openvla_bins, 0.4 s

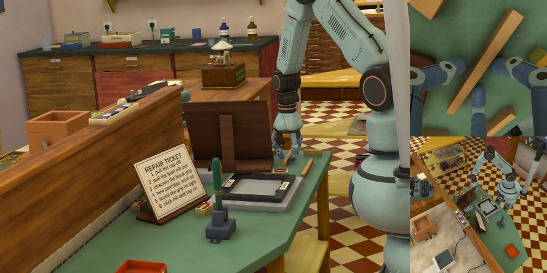R 282 61 2078, 8 96 26, 95 0 -31, 36, tips 0 -26 146, 22 13 147, -22 13 147. Base. Camera 650, -8 -96 -26

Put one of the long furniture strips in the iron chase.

128 128 128 128 128 128 23 128 136 128 120 124 127 136 124 127 128 128 128
